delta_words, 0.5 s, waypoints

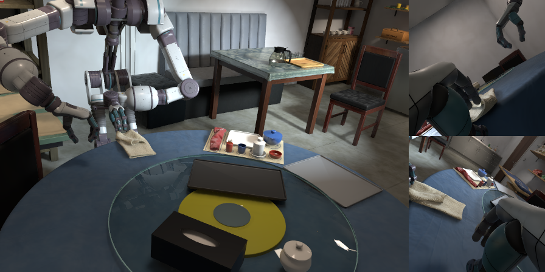R -423 654 1262, 14 99 5, 94 -15 31, 36, tips 21 30 153, 30 86 154, 6 86 154. L -352 774 1606, 34 69 -63, -33 72 61, 42, tips 21 -27 153, 30 -89 154, 6 -89 154. Base. Camera 794, 4 43 90, 100 -9 0

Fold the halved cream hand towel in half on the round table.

R right 0 open 1t500500500i500500500m500500500 L up 60 away 18 tipaway 10 ccw 2 tipleft 5 open 1t500500500i500501500m500501500 B500500500
